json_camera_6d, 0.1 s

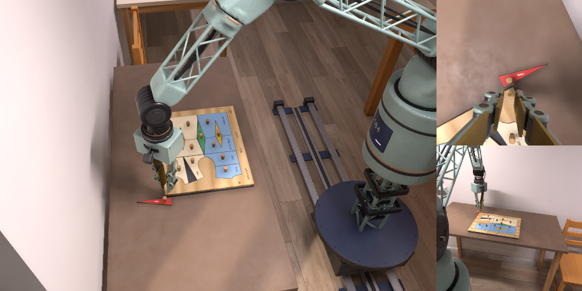R -170 122 1304, 1 67 74, -88 -34 32, 21. Camera 1123, 0 -68 -74
{"arm": {"position": [-0.170, 0.122, 1.304], "rotation": [-0.469, 0.658, -0.589, -0.883, -0.344, 0.319], "gripper": 0.021}}

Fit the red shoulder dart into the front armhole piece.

{"arm": {"position": [-0.178, 0.143, 1.295], "rotation": [-0.358, 0.688, -0.632, -0.934, -0.266, 0.241], "gripper": 0.021}}
